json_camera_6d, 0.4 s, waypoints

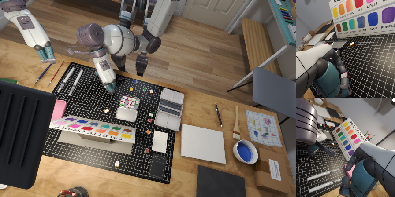R -392 -165 580, -17 47 87, 54 78 -32, 8, tips 24 38 133, 26 78 136, 9 54 93. L -208 -56 737, -15 49 86, -64 -71 29, 3, tips 24 -40 133, 27 -73 135, 9 -54 92. Base. Camera 654, 17 -46 -87
{"right": {"position": [-0.392, -0.165, 0.580], "rotation": [0.826, -0.414, 0.382, 0.538, 0.780, -0.319], "gripper": 0.008, "thumb": [0.024, 0.038, 0.133], "index": [0.026, 0.078, 0.136], "middle": [0.009, 0.054, 0.093]}, "left": {"position": [-0.208, -0.056, 0.737], "rotation": [-0.752, 0.510, -0.419, -0.643, -0.707, 0.294], "gripper": 0.003, "thumb": [0.024, -0.040, 0.133], "index": [0.027, -0.073, 0.135], "middle": [0.009, -0.054, 0.092]}, "base": [0.000, 0.000, 0.000]}

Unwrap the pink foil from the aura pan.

{"right": {"position": [-0.389, -0.164, 0.578], "rotation": [0.840, -0.424, 0.339, 0.526, 0.788, -0.320], "gripper": 0.007, "thumb": [0.023, 0.038, 0.133], "index": [0.026, 0.078, 0.136], "middle": [0.009, 0.054, 0.092]}, "left": {"position": [-0.205, -0.064, 0.723], "rotation": [-0.752, 0.510, -0.419, -0.643, -0.707, 0.294], "gripper": 0.000, "thumb": [0.025, -0.050, 0.129], "index": [0.029, -0.063, 0.131], "middle": [0.009, -0.054, 0.085]}, "base": [0.000, 0.001, -0.001]}
